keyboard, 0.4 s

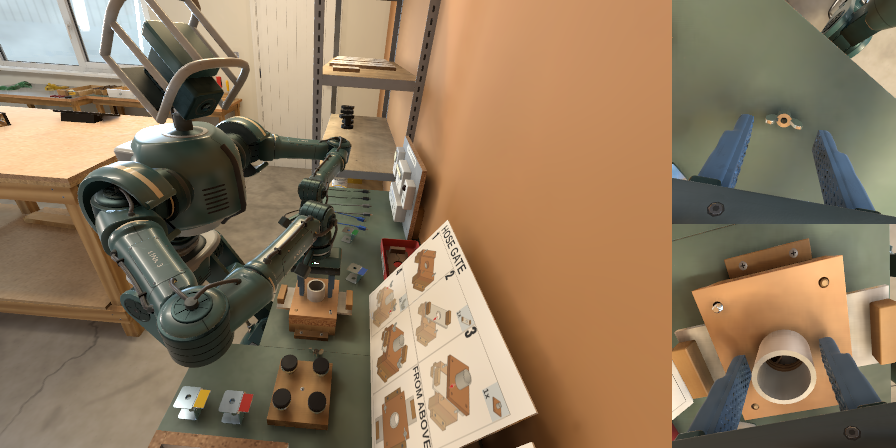R -18 526 538, 1 100 1, -100 1 6, 58. L -45 564 738, 0 100 -1, -36 0 93, 50. Base. Camera 606, 3 53 85, 100 -6 0

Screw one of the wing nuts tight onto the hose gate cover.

R> d3 r41 s37 x4
